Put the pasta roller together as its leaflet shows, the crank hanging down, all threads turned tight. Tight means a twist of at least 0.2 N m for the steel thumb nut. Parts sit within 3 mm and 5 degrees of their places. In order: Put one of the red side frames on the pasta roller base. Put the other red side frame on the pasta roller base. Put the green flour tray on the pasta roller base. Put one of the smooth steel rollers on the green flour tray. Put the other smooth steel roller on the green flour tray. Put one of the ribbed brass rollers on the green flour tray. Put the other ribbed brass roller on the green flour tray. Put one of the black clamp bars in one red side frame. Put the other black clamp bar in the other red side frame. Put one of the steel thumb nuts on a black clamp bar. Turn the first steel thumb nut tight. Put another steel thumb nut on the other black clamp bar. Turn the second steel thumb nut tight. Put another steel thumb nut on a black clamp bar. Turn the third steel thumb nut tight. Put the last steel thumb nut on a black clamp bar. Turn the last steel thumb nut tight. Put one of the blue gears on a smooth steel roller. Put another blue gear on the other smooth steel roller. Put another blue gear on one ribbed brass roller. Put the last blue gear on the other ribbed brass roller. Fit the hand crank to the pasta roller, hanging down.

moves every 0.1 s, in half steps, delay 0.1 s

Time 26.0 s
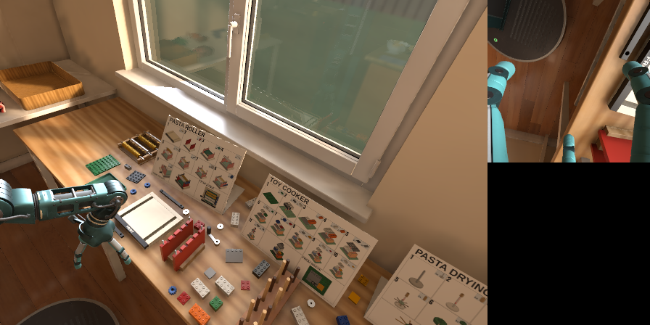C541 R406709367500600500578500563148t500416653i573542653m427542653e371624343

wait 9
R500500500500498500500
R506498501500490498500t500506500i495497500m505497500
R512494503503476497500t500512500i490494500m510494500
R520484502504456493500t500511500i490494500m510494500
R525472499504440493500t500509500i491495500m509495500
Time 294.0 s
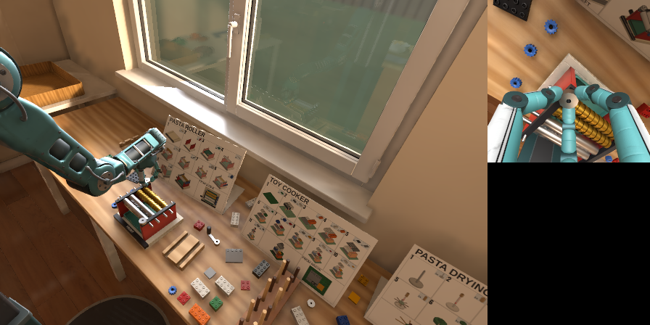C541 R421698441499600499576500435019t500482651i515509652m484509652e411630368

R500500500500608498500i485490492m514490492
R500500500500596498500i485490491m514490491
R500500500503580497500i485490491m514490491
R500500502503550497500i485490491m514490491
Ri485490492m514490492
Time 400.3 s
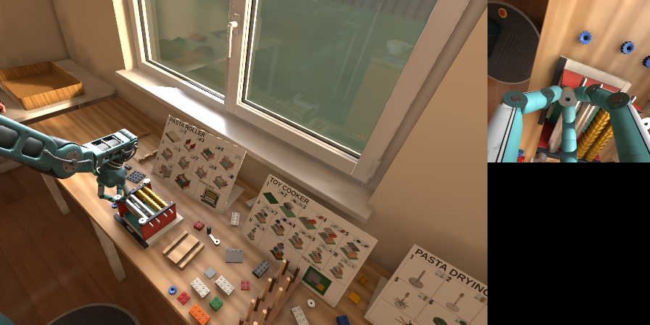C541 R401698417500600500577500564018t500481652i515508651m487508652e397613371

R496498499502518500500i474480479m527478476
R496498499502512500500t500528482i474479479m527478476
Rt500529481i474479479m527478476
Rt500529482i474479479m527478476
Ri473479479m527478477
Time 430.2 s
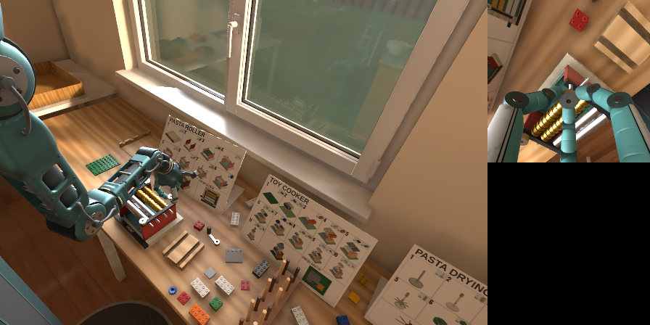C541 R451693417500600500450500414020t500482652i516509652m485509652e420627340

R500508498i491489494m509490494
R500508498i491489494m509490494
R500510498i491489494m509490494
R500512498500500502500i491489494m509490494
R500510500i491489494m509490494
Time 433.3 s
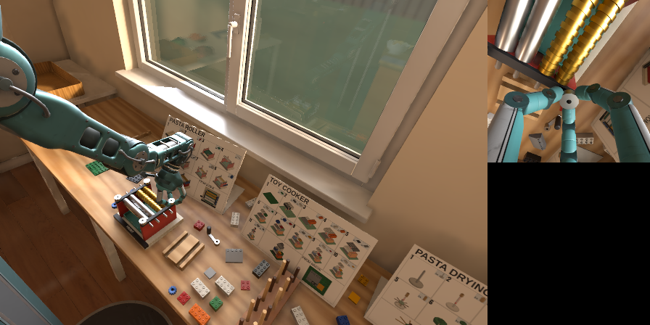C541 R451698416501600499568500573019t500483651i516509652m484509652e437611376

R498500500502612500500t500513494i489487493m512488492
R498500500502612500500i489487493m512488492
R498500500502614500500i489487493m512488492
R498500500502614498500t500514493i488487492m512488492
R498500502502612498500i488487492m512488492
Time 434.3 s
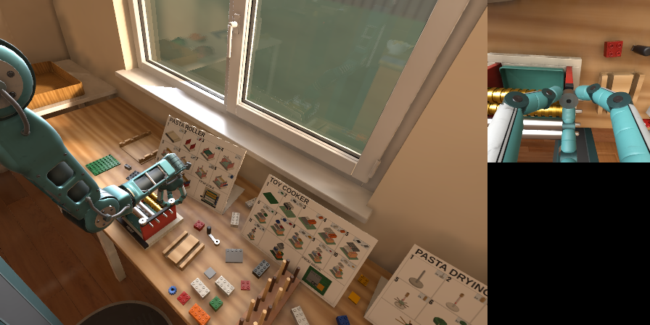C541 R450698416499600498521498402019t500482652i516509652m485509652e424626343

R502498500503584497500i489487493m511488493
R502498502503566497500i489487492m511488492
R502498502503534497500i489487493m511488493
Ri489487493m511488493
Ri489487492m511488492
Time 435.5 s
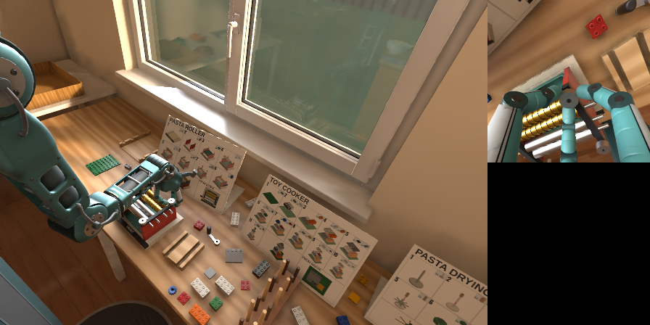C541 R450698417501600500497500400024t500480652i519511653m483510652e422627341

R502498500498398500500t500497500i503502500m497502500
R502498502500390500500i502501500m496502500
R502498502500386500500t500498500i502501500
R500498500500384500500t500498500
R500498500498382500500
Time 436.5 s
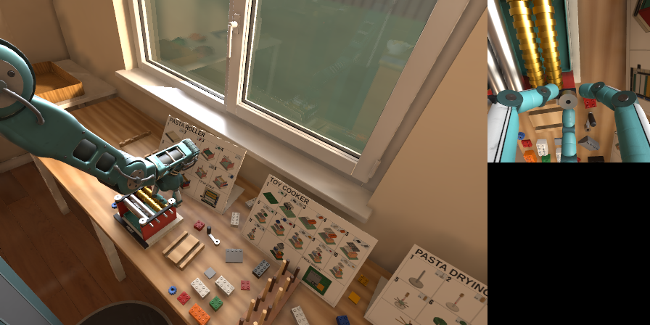C541 R451697417501600501589499547032t500476652i521512652m479512652e438614371

R500500502498384498500
R498500502498384500500
R498498502498382500500
R498500500498382498500
R500500498498384498500
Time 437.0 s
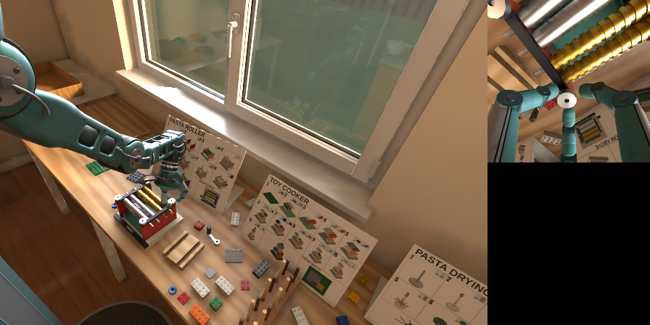C541 R451697417500600501510499599032t500475652i521512652m479512652e433611377

R500500498498384500500
R500500500500384500500
R498500500500382498500
R498500498500382498500
R498500498498384498500
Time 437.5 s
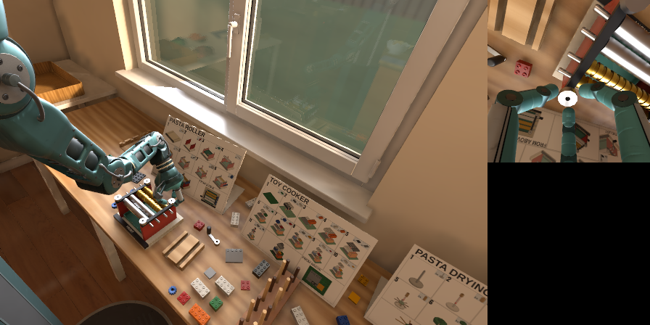C541 R450697417500600501416500554032t500475652i521512652m479512652e424620364

R500500498498384498500
R500500498500386500500
R500500498500388500500
R500500498502396500500
R500500500502408500500
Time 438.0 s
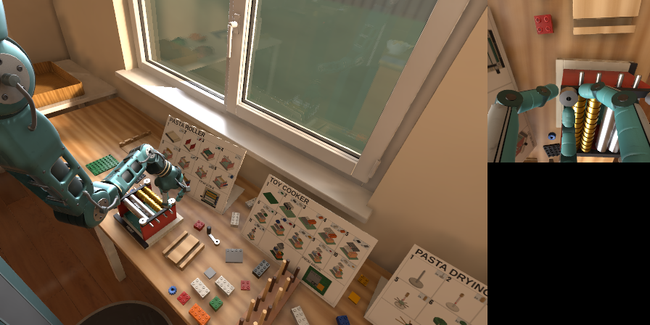C541 R450697417501600500418500443032t500475652i521512652m479512652e420626343

R502500500502426498500
R504500501500458498500
hold
R500500500500498500500
hold
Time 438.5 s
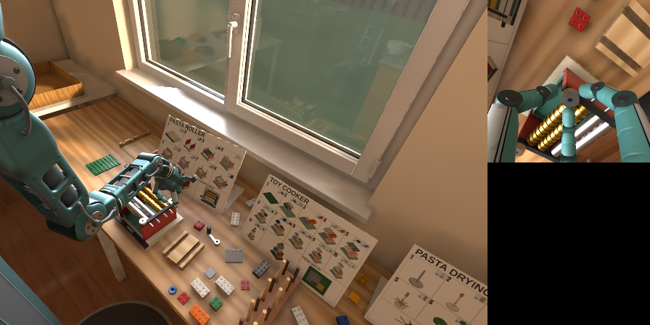C541 R451697417501600500450501414032t500475652i521512652m479512652e420627340

Rt500503500i497498500m503498500
R498500498500502502500t500504500i496497500m504498500
R499502496500506502500
R498502498500508502500t500504500i495497500m504498500
R498502500498516502500t500504500i495497500m504498500
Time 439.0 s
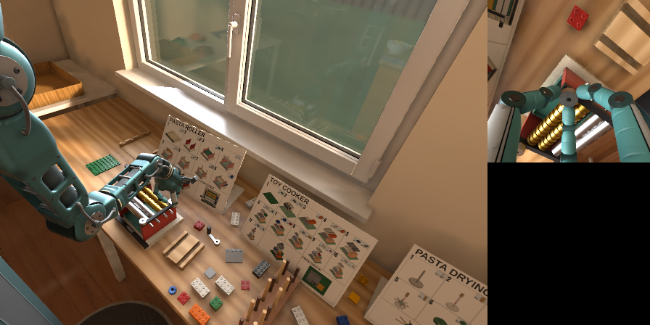C541 R450698416500600500447500415024t500479652i517510653m483510652e420627340

R500500500498540500500t500499500i499500500m504498500
R498502498500566500500m504498500
R498502498500588500500t500504498i494496497m504498498
R500500500500602500500t500511497i489493495m507496496
R502500502500608500500t500515494i485491492m511493493
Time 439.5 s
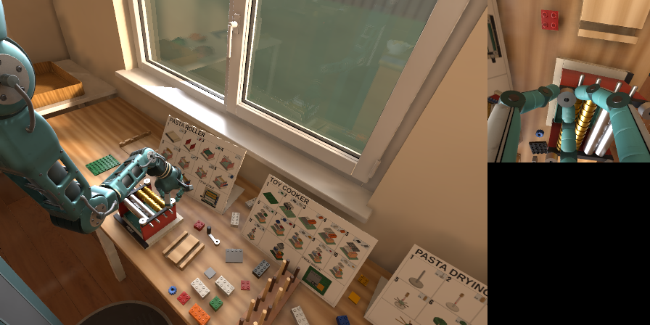C541 R450698416500600500406500465020t500479653i515508652m485509652e420626346

R502500502500610500500t500515494m513492492
R500500502498612500500t500515493i485491491m514491491
R500498502498612502500i485491492m514491492
R500498500500612502500i486491492m514491492
R500498498500604500500i486491492m514491492
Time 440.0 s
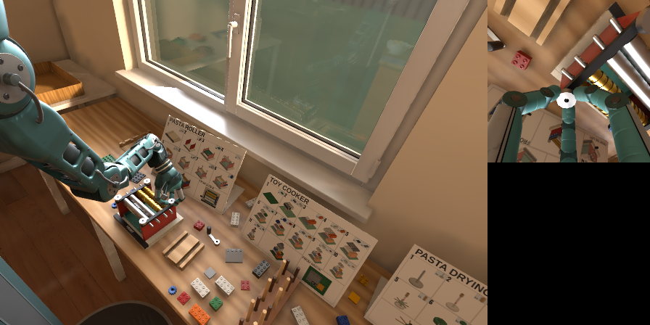C541 R450698416500600500416499554019t500480653i514508652m486508652e423621362

R500498498498578500500i486491492m514491492
R501498496498550502500t500513495i489492494m511492494
R499498496500538502500t500514494i487491493m513491492
R499498496500536500500t500515493i486490492m514490491
R498500498500536500500i486490492m514490491
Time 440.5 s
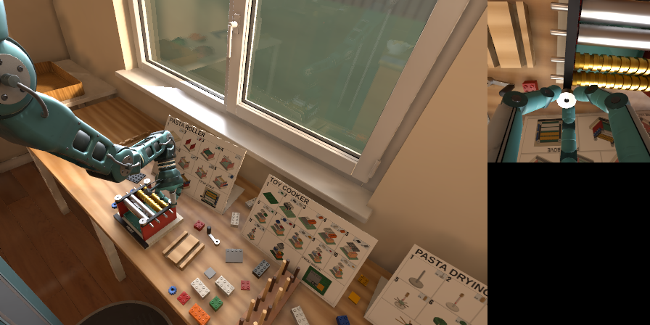C541 R450698417500600500461500592019t500480653i514508652m485508652e428615373

R498500498500544502500i487490492m514489491
R498500498500570502500i487490492m514489491
R499500496500596500500i487490492m513489491
R499500496500610500500i487490492m513489491
R497500495502612502500i487490492m513489491
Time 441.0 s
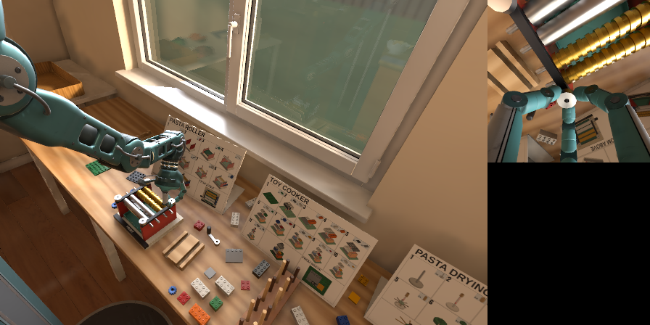C541 R451698417501600500535500594019t500480652i514508652m485508652e435610378

R497498495502612502500i487490492m513489491
R497500495502612502500i487490492m513489491
R497500497502612500500i487489492m513489492
R495500497500606500500i487489492m513489492
R495500497502578502500i487489492m512489492
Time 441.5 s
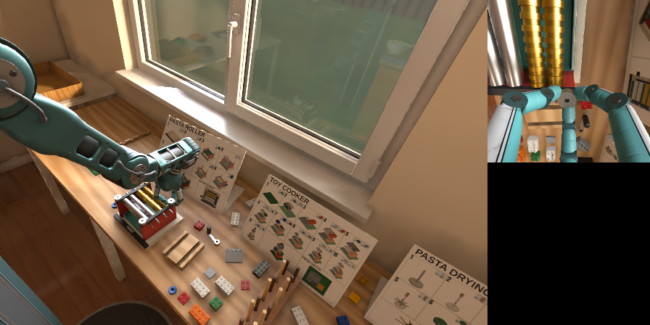C541 R451698416500600499598500519019t500480652i514508652m486508652e437617366

R495500497502552500500i487489492m512489492
R497500497502540500500i487489492m512488492
R497500497502538500500i487489492m512488492
R497500497500536500500i487489492m512488492
R496500499500544498500i487489492m512488492
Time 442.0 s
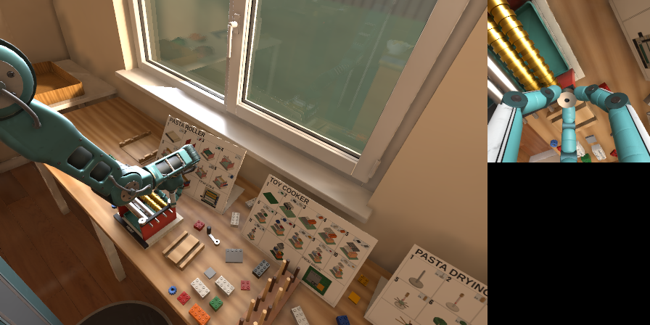C541 R451698416499600499598500478019t500480652i514508652m486508652e435620359

R496500499500572498500i487489492m512488492
R497498497502598498500i487489492m511488492
R497498497502610498500i487489492m511488492
R497498497502610498500i487489492m511488492
R496498499502606498500i488489492m511488492
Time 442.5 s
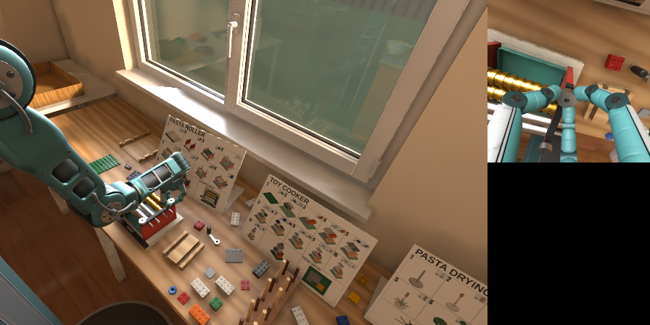C541 R451698416500600499556499417019t500480653i514508652m486508651e428625348

R498498500502600498500i488488492m511488492
R498498500502590498500i488488493m511488493
R498496500502578498500i488489493m511488493
R500496502502550498500i488489493m511488493
Ri488488493m511488493
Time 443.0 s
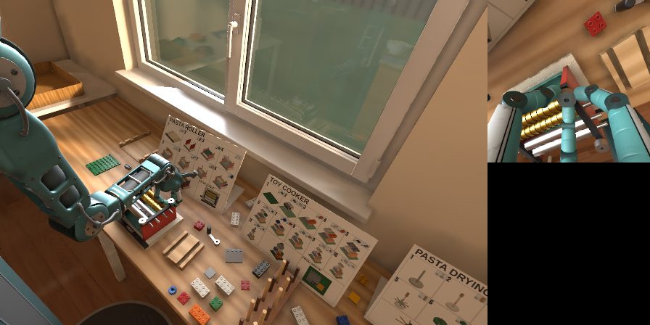C541 R450698416499600499478499403019t500480653i514508652m486508652e421627340

Rt500514494i490490494m509489494
Rt500512495i494492496m506491495
Ri494492496m506491495
Rt500513494i494492496m506491495
Rt500514494i494491496m506491496
R499494504i494491496m506491496
Ri494491496m506490496
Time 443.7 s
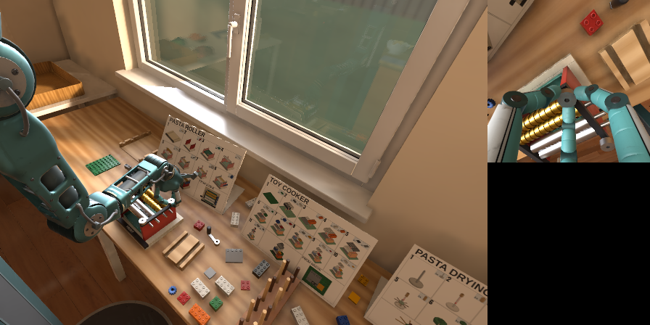C541 R450698416500600500474500403019t500480653i515508653m485508652e421627339

Rt500514493i493491495m507490494
Rt500515493i491489494m509489494
Rt500516492i489488493m511487492
R500500500500500500500i488488492m511487492
Ri488488492m511487492
Rt500515493i489488493m511487492
Ri489488493m511487492
R500498500t500511495i492492495m508492495
R500496500t500503499i498497499m502497499
R502496502502490498500t500499500i501500500m499500500
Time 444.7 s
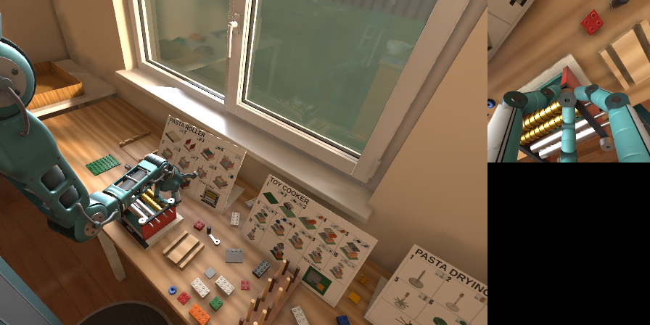C541 R450698416500600499474499403020t500480653i515509653m485509652e421627339

R502496502502460498500t500499500i501501500m499501500
R500496502500432498500t500498499i501501499m499501499
R500500500500414500500t500498499i501501499m498501499
R502502500500402500500t500496500i504502499m496502500
R502500500500392500500t500498500i505503499m496503500
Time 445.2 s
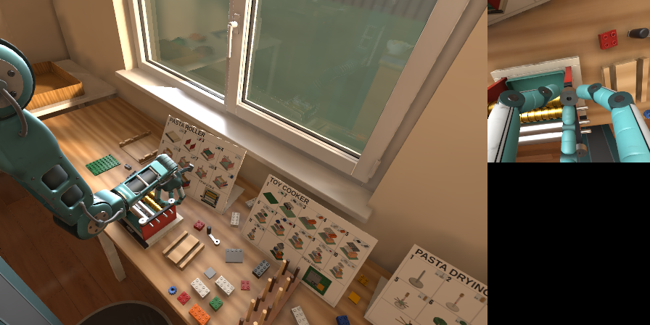C541 R450697416501600500536500407027t500477652i518511652m482510652e425626343

R502500500498386500500i504502500
R502500502500384500500i501501500m498501500
R502500502500382500500
R502500500498382500500
R500498500498382500500
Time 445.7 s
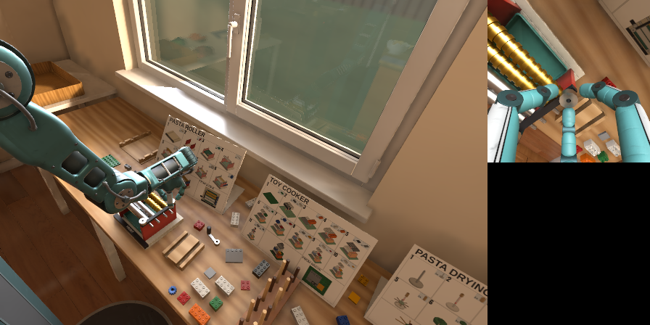C541 R451697417501600501599499488032t500476652i522512652m479512652e435620360

R500498500498382500500
R500500500498384500500
R498500500498384500500
R498500502500384498500
R500498502500382498500
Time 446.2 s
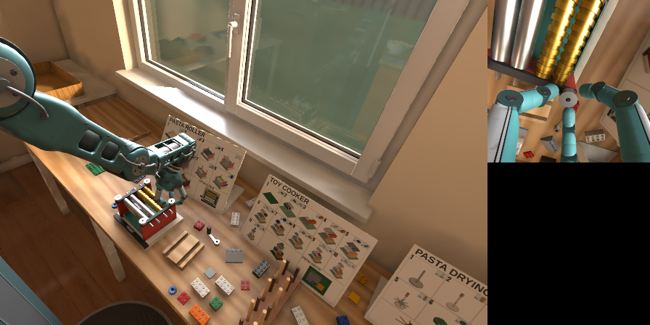C541 R451697417500600501564499577032t500476652i522512652m479512652e438612374

R500498500498382500500
R498500500498384500500
R498502500500384498500
R500500500500382498500
R500498498498384498500
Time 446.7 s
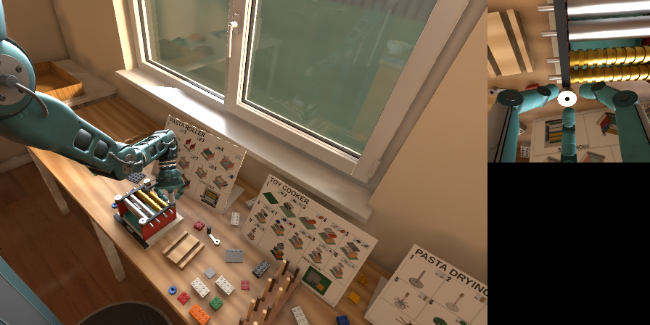C541 R451697417500600501451499587032t500476652i522512652m479512652e427616372

R500500498498384498500
R498500498500384498500
R498500498500382498500
R500500498500384500500
R500500498500386500500
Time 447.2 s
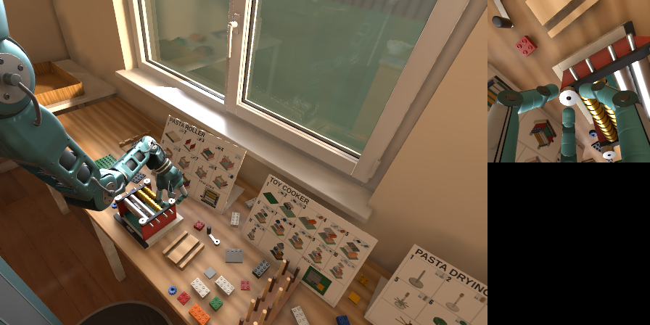C541 R450697417500600500400500507032t500476652i522512652m479512652e422623357

R500500498500386500500
R500502498502394498500
R500500500502406498500
R500500500502420500500
R502500500502452500500
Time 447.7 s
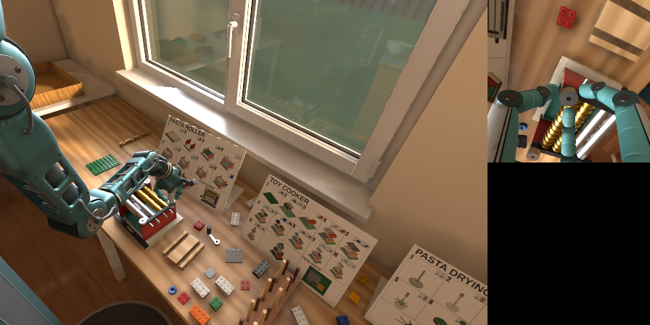C541 R450697417500600500438500422032t500476652i522512652m479512652e420627341

R502500500500482498500
hold
hold
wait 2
R500502498
R499504496
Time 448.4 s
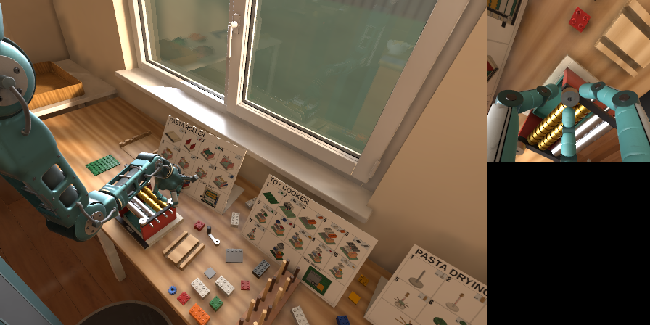C541 R451697417501600501450501414032t500476652i522512652m479512652e420627340

hold
hold
hold
R500500502500502502500t500504500i497498500m503498500
R500500502500504502500
